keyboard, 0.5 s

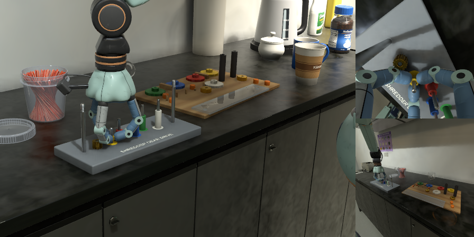R -121 421 1019, -1 100 0, 27 0 96, 10, tips 0 -14 132, 11 5 132, -12 5 132. Base. Camera 447, 1 34 94, 100 -3 0

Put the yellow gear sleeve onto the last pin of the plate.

> d1 f7 x10
